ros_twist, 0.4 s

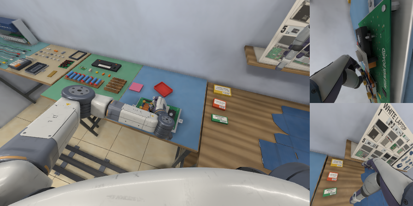R 410 -449 367, 0 0 -100, 62 -79 0, 96, tips 15 -12 123, 21 106 124, 4 106 125, -13 107 122, -28 104 102. L 491 -18 54, 62 60 -50, -70 72 0, 0, tips 15 -40 123, 15 -62 124, 7 -45 62, -10 -43 56, -22 -42 51. Base. Head -5 54. Camera 122 -5 574, 59 -5 -81, -9 -100 0

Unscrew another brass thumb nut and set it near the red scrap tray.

right_twist: {linear: {x: 0.000, y: 0.000, z: 0.000}, angular: {x: 0.00, y: 0.00, z: 0.00}}
right_gripper: {position: 0.096}
right_thumb: {thumb_x: 0.000, thumb_y: 0.000, thumb_z: 0.000}
right_index: {index_x: 0.000, index_y: 0.000, index_z: 0.000}
right_middle: {middle_x: 0.000, middle_y: 0.000, middle_z: 0.000}
right_ring: {ring_x: 0.000, ring_y: 0.000, ring_z: 0.000}
right_little: {little_x: 0.000, little_y: 0.000, little_z: 0.000}
left_twist: {linear: {x: 0.000, y: 0.000, z: 0.000}, angular: {x: 0.00, y: 0.00, z: 0.00}}
left_gripper: {position: 0.001}
left_thumb: {thumb_x: -0.021, thumb_y: 0.117, thumb_z: 0.079}
left_index: {index_x: -0.029, index_y: -0.131, index_z: 0.090}
left_middle: {middle_x: 0.000, middle_y: 0.000, middle_z: 0.000}
left_ring: {ring_x: 0.000, ring_y: 0.000, ring_z: 0.000}
left_little: {little_x: 0.000, little_y: 0.000, little_z: 0.000}
cmd_vel: {linear: {x: 0.000, y: 0.000}, angular: {z: 0.000}}
head: {pan: 0.00, tilt: 0.00}
